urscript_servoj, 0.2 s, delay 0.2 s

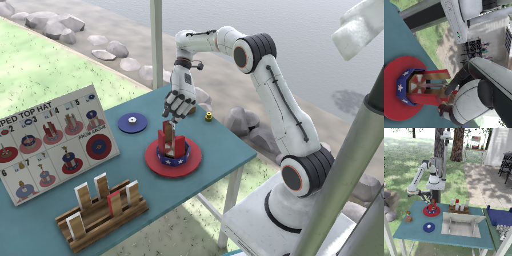R joints 12 49 69 -103 -129 32, 624 29 979, 14 58 -80, -97 25 1, 12, tips 21 43 176, 22 90 178, 9 62 101, -14 58 91, -30 57 82. Torso joints 573. Base. Camera -168 661 1857, 53 -51 -68, -66 -75 4
servoj([0.2047, 0.8595, 1.2024, -1.7937, -2.2429, 0.5509])
rq_move(233)
set_thumb([0.021, 0.043, 0.176])
set_index([0.022, 0.090, 0.178])
set_middle([0.009, 0.062, 0.101])
set_ring([-0.014, 0.058, 0.091])
set_little([-0.030, 0.057, 0.082])
set_torso([0.573])
set_base([0.000, 0.000, 0.0000])

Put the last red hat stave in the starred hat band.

servoj([0.1278, 0.7243, 1.2944, -1.7538, -2.2276, 0.6104])
rq_move(211)
set_thumb([0.021, 0.035, 0.176])
set_index([0.021, 0.098, 0.178])
set_middle([0.009, 0.062, 0.105])
set_ring([-0.014, 0.057, 0.094])
set_little([-0.030, 0.056, 0.084])
